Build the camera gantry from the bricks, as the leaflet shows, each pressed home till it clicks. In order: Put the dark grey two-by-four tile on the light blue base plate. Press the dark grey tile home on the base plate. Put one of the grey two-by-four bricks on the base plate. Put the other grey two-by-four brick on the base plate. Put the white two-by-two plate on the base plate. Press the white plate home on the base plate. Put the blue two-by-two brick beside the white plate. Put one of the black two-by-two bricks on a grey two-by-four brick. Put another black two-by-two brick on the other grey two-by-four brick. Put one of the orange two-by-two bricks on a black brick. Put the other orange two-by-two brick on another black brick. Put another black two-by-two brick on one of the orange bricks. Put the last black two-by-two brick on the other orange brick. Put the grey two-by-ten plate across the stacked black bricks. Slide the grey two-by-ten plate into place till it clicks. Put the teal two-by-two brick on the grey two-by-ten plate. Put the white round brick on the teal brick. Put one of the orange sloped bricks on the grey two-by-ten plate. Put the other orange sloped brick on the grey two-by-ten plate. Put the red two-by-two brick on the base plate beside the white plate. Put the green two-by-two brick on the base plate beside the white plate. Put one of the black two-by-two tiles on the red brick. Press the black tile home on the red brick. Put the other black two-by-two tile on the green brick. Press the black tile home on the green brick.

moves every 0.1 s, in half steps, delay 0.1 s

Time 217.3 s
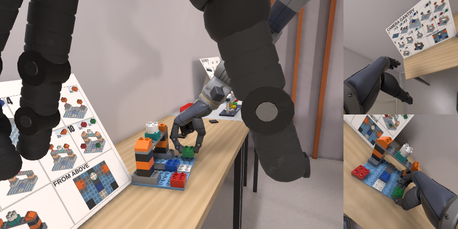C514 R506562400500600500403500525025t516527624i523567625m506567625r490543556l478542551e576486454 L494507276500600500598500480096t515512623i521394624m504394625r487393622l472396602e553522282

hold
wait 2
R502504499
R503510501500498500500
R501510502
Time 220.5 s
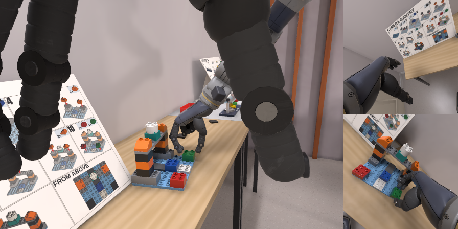C514 R506560399500600500403500525037t515521624i524573625m506573625r490542556l478541552e576486455 L494507276500600500598500480096t515512623i521394624m504394625r487393622l472396602e553522282

R538478472e508506499
R529492478r500500504l500500503e505508496
R517498488r500500502l500500502
Rr500500502l500500502
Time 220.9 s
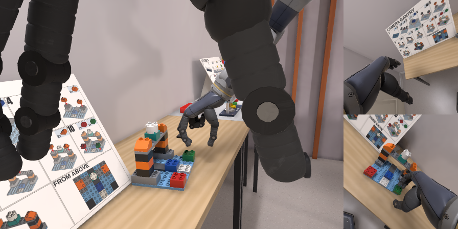C514 R514555394500600500403500525043t515518624i524575625m506576625r490541563l479539557e578486455 L494507276500600500598500480096t515512623i521394624m504394625r487393622l472396602e553522282

Rr500500502
hold
Ri500501500
Rt499497501i499505501m500496499
Rt500488502i497515502m499481488
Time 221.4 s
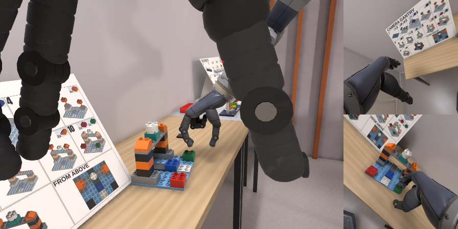C514 R514555394500600500403500525043t515518624i524576625m506575625r490541566l478539559e578486455 L494507276500600500598500480096t515512623i521394624m504394625r487393622l472396602e553522282

Rt500478501i495522501m499473471
Rt500475498i494520498m500475456
Rt500482497i494514496m501487468
hold
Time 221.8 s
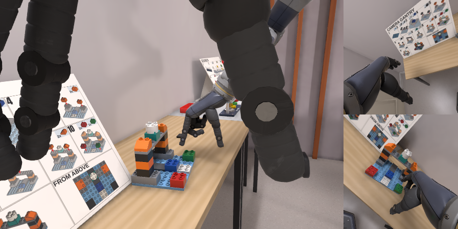C514 R514555394500600500403500525064t515493625i518599626m506545586r490541566l478539559e578486455 L494507276500600500598500480096t515512623i521394624m504394625r487393622l472396602e553522282

Rm500499494
Rm500500495
hold
hold
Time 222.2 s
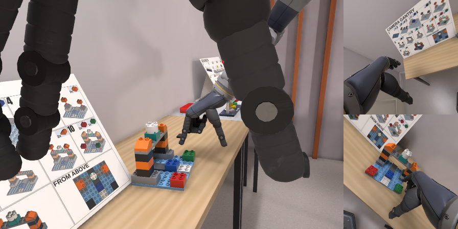C514 R514555394500600500403500525069t515488623i515601625m506543575r490541566l478539559e578486455 L494507276500600500598500480096t515512623i521394624m504394625r487393622l472396602e553522282

hold
R507500521500508500500t500512501i500494500
R515502548500516500500t500516501i500489500
R522502573501524502500t500514498
R527500589501530502500t500510493i500490490e562468516
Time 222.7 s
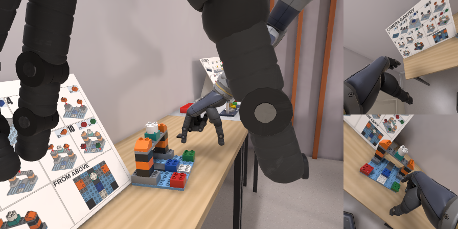C514 R515555399500600500405500530056t515498624i515594626m506543575r490541566l478539559e582484456 L494507276500600500598500480096t515512623i521394624m504394625r487393622l472396602e553522282

R529502597500534500500t501512486i501488483e562464516
R528502601500534500500t501510485i501490484e561466510
R528502601500534500500t500505491i500497492e561468503
R528502601500534500500t499502497i499500500e555470499
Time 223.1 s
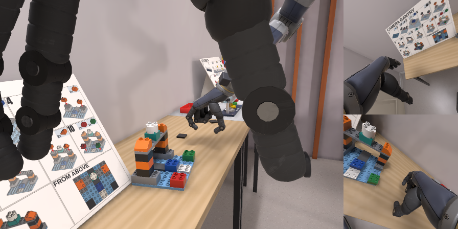C514 R521556420499600500415500553032t516514611i516578610m506543575r490541566l478539559e596477459 L494507276500600500598500480096t515512623i521394624m504394625r487393622l472396602e553522282

R528502601500534500500t500507499i501495500m500500498r500500498l501500499e548472498
R528502600500534500500t500502500i500498499m500500499r500499500l501500500e540476497
R528502600500534500500t500506499i501494497m500500498r500500498l500500498e533480496
R528500601502534499500t500498499i500502499m500500501r500500501l500500501e527482497
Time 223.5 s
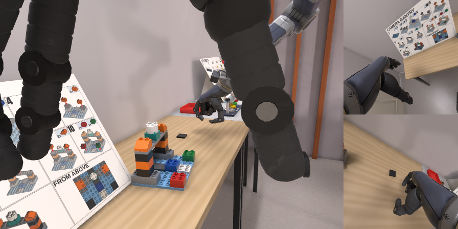C514 R527557443499600500432500573025t516519608i516575608m506543573r490540565l479539559e607471459 L494507276500600500598500480096t515512623i521394624m504394625r487393622l472396602e553522282

R530500601500534500500e518484496
R529502599500534500500e514486498
R528502600500534500500e508492499
R528504600502534499500e503494501
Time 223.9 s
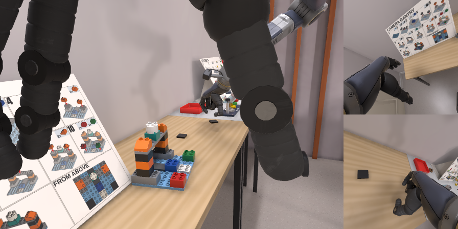C514 R533557468500600499456501590028t516517607i516577607m506543574r490540566l479539560e613466458 L494507276500600500598500480096t515512623i521394624m504394625r487393622l472396602e553522282

R526510591502532499500e496502502
R522518578500528500500e492508501
R514524551500518500500e489514500
R509524525503508501500e490518498
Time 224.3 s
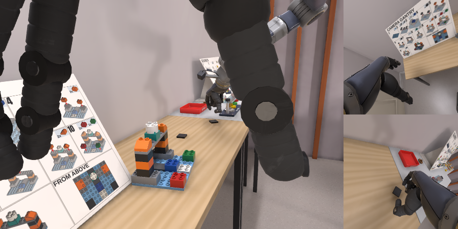C514 R538560486500600499476501597028t516517607i516577607m506543574r490540566l479539560e612467458 L494507276500600500598500480096t515512623i521394624m504394625r487393622l472396602e553522282

R503516507
R502506499
hold
hold
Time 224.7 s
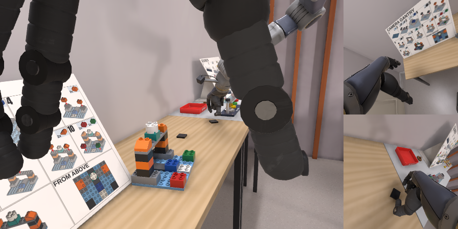C514 R539564490499600500479500598028t516517607i516577607m506543574r490540566l479539560e611469458 L494507276500600500598500480096t515512623i521394624m504394625r487393622l472396602e553522282

hold
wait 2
R502522499499500498500
R502544499
R501544497
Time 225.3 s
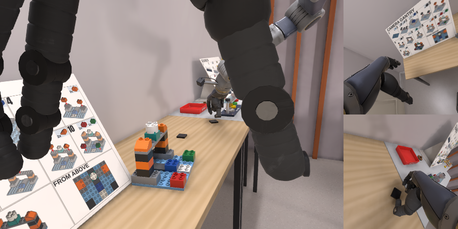C514 R539569490500600500479501598028t516517607i516577607m506543574r490540566l479539560e609473457 L494507276500600500598500480096t515512623i521394624m504394625r487393622l472396602e553522282

R502534499
R502518499
hold
hold
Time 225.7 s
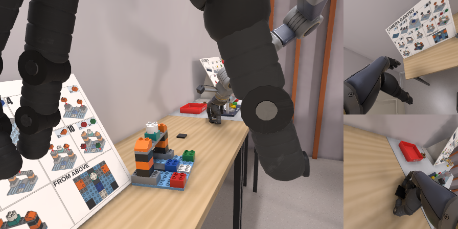C514 R539573490500600500479500598027t516517607i516577607m506543574r490540566l479539560e608476456 L494507276500600500598500480096t515512623i521394624m504394625r487393622l472396602e553522282

R501504497t500499500
Rt501505500i500496501
hold
Ri500495501
Ri501495501
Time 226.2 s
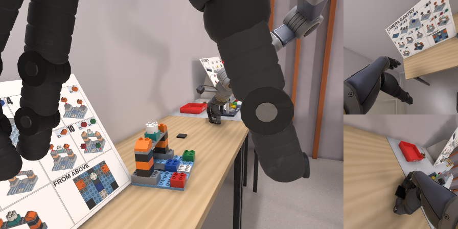C514 R539573490500600500479500598022t516522607i516574607m506543574r490540566l479539560e608476456 L494507276500600500598500480096t515512623i521394624m504394625r487393622l472396602e553522282

hold
Rt500501500i500495501
Rt500497500i500495501
hold
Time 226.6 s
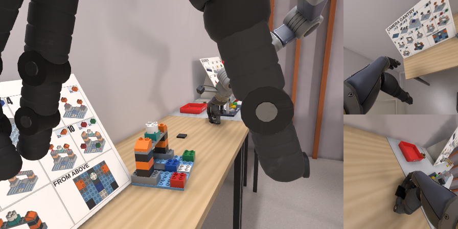C514 R539573490500600500479500598018t516522606i517569607m506543574r490540566l479539560e608476456 L494507276500600500598500480096t515512623i521394624m504394625r487393622l472396602e553522282

Ri501495500
Rt500498500
Ri501496500
R502502495t500501500i499500500
